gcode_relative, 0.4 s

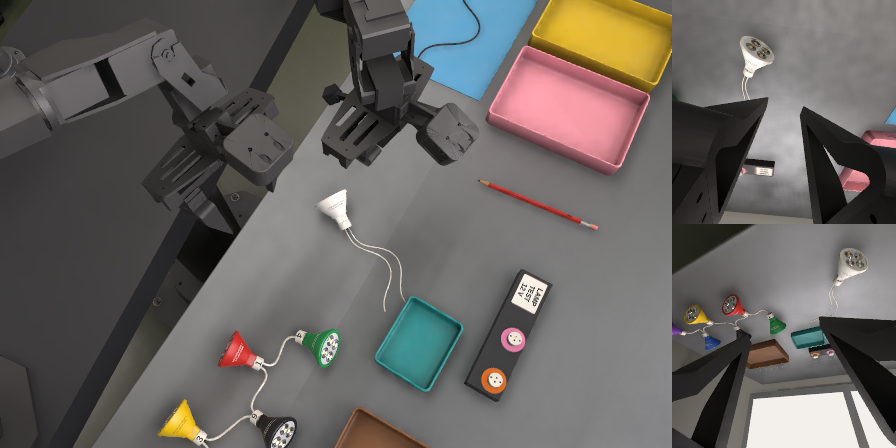R 316 -109 177, 34 -19 -92, 27 96 -10, 66. L 412 32 127, 1 -4 -100, 28 96 -3, 32. Camera 519 -287 729, -18 33 -93, 92 39 -4

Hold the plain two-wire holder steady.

T1 G91 G1 X-11.7 Y72.2 Z-54.0 A-0.9 B-12.2 C-8.6 S66.0
T2 G91 G1 X21.3 Y-15.4 Z-38.4 A-2.7 B0.3 C-8.1 S32.1
